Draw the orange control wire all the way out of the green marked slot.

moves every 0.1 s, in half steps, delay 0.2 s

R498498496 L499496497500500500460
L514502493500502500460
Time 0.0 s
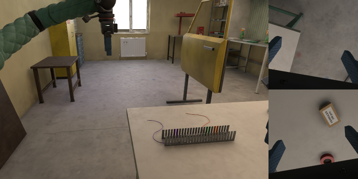C521 R577558311500600500479500598110e505521207 L476535454500600499479500598110e367501516

L539510487500506500460
L569520478500508500460
L594526473500512500460e595452471
L602532471501512498470e604452465
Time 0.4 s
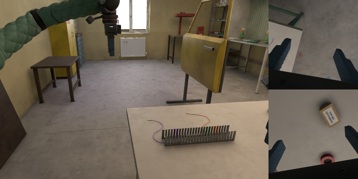C521 R577558311500600500479500598110e505521207 L484538452500600499483501598062e374498514

L605534470501514498500e609462464
L602536471501514498500e610474462
L603538469501514498500e615480458
R498496499 L601540470501512498500e611490458
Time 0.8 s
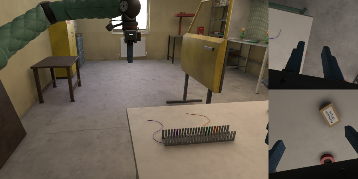C521 R577558311500600500479500598110e505521207 L503545447499600500491500600032e389491509

L602542471499514497500e613496454
L602548471499514497500e611506453
R497498498 L599550472499514497500e611512450
L596552474501514498500e608520451
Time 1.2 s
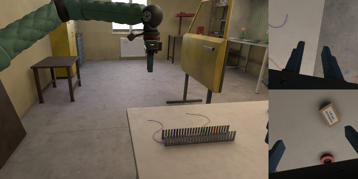C521 R577558311500600500479500598110e505521208 L525554441499600500501500600032e409488500

L593556474501514498500e606528450
L591562473501514498500e606536447
L590568475499514497500e601542447
L583574478499514497500e596548448
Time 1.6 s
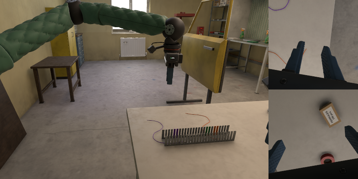C521 R577558311500600500479500598110e505521207 L545566436499600500510500599032e429490491

L577582481501512498500e593556448
L563580484501512498500e580556454
L551574488499512497500e568556461
L534562491499510497500e556554469
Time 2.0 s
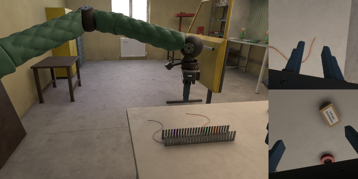C521 R577559310500600500479500598110e505521207 L563583431499600500520500598032e446498481

L522552493501506498500e546546473
L512532496501504498500e533532478
hold
L499498502
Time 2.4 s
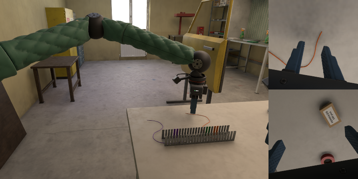C521 R577558310500600500479500598110e505521207 L570596429500600500526500597032e455506476

hold
hold
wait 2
L494496501
R497496501 L494494501
